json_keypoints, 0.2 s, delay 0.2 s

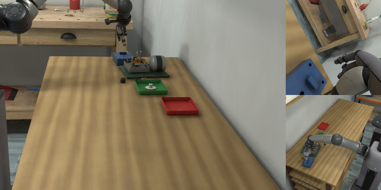R 325 -570 97, 3 -16 -99, 97 25 -1, 59, tips 12 -9 104, 14 89 104, 5 37 64, -8 33 55. Base. Camera -1640 -605 549, 94 -4 -34, -2 -100 4
{"arm": {"points": [321.1, -551.2, 215.7, 286.9, -580.2, 97.6, 363.6, -560.4, 97.1], "thumb": [12.4, -9.1, 103.7], "index": [13.5, 88.8, 103.8], "middle": [5.1, 36.9, 64.1], "ring": [-8.1, 33.4, 55.1]}, "base": [0.0, 0.0, 0.000]}

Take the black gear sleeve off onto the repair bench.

{"arm": {"points": [315.5, -556.0, 220.1, 285.0, -580.2, 101.4, 352.4, -565.9, 101.2], "thumb": [12.4, -0.7, 104.3], "index": [12.0, 79.4, 105.2], "middle": [5.2, 36.5, 62.8], "ring": [-8.1, 33.7, 54.3]}, "base": [0.0, 0.1, 0.000]}
